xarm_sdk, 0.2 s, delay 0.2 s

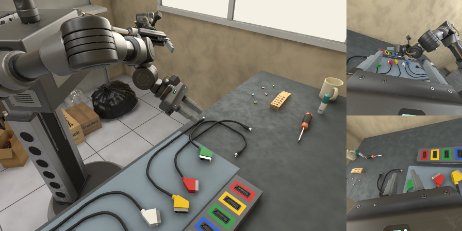R 646 -157 217, 80 -13 -58, -26 -96 -14, 34. L 476 83 352, 43 -90 -7, -85 -43 30, 110. Camera 668 -766 690, -13 78 -61, 99 14 -4
right.set_servo_cartesian([645.7, -157.1, 216.8, -166.6, -53.2, -26.0])
right.set_gripper_position(263)
left.set_servo_cartesian([475.8, 82.7, 351.6, 103.2, -72.2, 12.7])
left.set_gripper_position(850)

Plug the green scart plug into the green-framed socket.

right.set_servo_cartesian([662.0, -96.9, 132.1, -176.5, -41.5, -31.3])
left.set_servo_cartesian([475.7, 82.9, 351.6, 103.3, -72.2, 12.6])
